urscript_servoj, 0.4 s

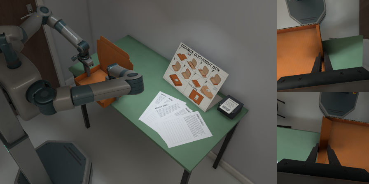R joints 94 32 -119 109 84 -63 77, 549 -154 822, 0 1 -100, 0 100 1, 35. L joints 94 32 -121 109 84 -62 77, 549 162 815, 0 0 -100, 0 100 0, 10. Torso joints 712. Base. Camera -207 -1146 2223, 48 48 -74, 72 -70 1
servoj([1.6339, 0.5631, -2.0725, 1.9034, 1.4637, -1.0970, 1.3485]) # right
rq_move(185) # right
servoj([1.6452, 0.5600, -2.1098, 1.8980, 1.4608, -1.0743, 1.3523]) # left
rq_move(236) # left
set_torso([0.712])
set_base([0.000, 0.000, 0.0000])

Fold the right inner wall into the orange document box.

servoj([1.6372, 0.5745, -2.0772, 1.9067, 1.4633, -1.1057, 1.3424]) # right
rq_move(255) # right
servoj([1.7459, 0.5739, -2.0711, 1.9952, 1.4865, -1.1165, 1.3823]) # left
rq_move(208) # left
set_base([0.000, 0.000, 0.0004])
